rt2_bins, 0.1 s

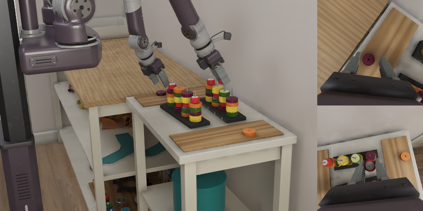R 575 -95 159, 50 1 -87, 2 -100 0, 31. L 459 268 65, 46 21 -86, 42 -91 0, 56. Base. Camera -131 -1592 638, 28 90 -33, 95 -31 -4

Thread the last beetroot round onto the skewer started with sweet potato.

0 132 128 128 128 128 128 177 128 128 123 128 128 128 104 128 128 128
